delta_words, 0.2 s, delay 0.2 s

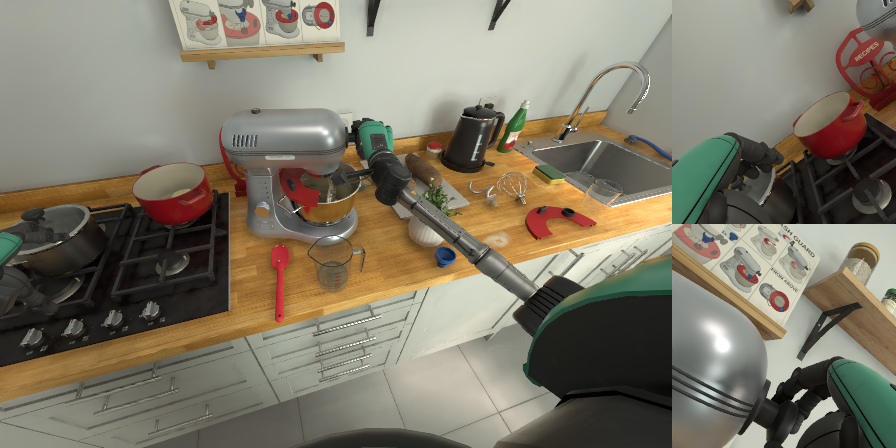R 60 317 642, -16 54 83, -4 -84 54, 20, tips 17 34 122, 27 75 126, 5 62 121, -11 43 56, -22 42 51. L -453 348 259, -10 90 42, 24 43 -87, 96, tips 15 12 123, 21 -106 124, 4 -106 125, -13 -107 122, -28 -104 102. Base. Head -21 43. Camera 1513, 0 69 73, 100 0 0

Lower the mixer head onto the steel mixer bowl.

R right 5 down 17 away 2 tipnear 1 tipleft 1 close 15t501516494i495475493m501500500r500500500l500500500 L right 1 away 2 tipaway 0 B500500500
